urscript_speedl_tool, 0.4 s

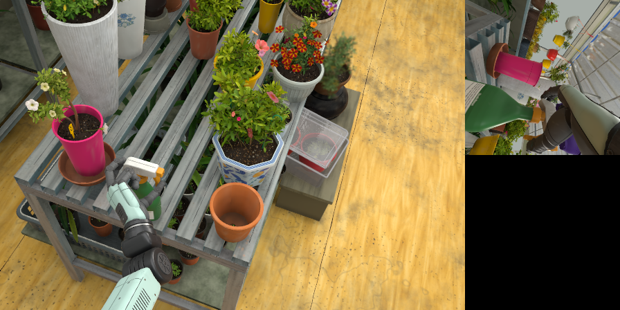R -137 868 558, 30 17 94, -89 -30 34, 87, tips 14 -6 124, 24 97 125, 6 94 125, -10 40 66, -21 39 59. Camera 1053, 7 81 58, 100 -8 0

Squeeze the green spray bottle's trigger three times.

speedl(in_tool([0.004, 0.011, 0.000, -0.01, 0.00, 0.07]), a=5)
rq_move(106)
set_thumb([0.004, 0.092, -0.006])
set_index([-0.003, -0.051, 0.000])
set_middle([-0.002, -0.041, -0.005])
set_ring([0.000, 0.000, -0.010])
set_little([0.002, 0.001, -0.010])
